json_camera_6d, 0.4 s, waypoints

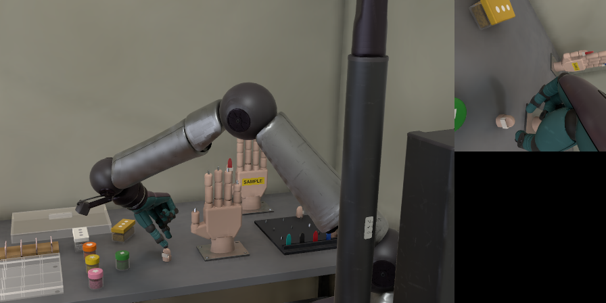R -141 197 1387, 49 84 23, 9 -32 94, 16, tips 15 25 125, 15 69 125, 6 44 74, -10 40 66, -21 39 59. Camera 616, 1 -96 -27
{"arm": {"position": [-0.141, 0.197, 1.387], "rotation": [-0.869, 0.438, 0.231, 0.092, -0.315, 0.945], "gripper": 0.016, "thumb": [0.015, 0.025, 0.125], "index": [0.015, 0.069, 0.125], "middle": [0.006, 0.044, 0.074], "ring": [-0.010, 0.040, 0.066], "little": [-0.021, 0.039, 0.059]}}

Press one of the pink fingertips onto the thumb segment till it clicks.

{"arm": {"position": [-0.139, 0.202, 1.392], "rotation": [-0.867, 0.327, 0.376, 0.305, -0.249, 0.919], "gripper": 0.016, "thumb": [0.015, 0.025, 0.125], "index": [0.015, 0.070, 0.125], "middle": [0.006, 0.044, 0.074], "ring": [-0.010, 0.040, 0.066], "little": [-0.021, 0.039, 0.059]}}
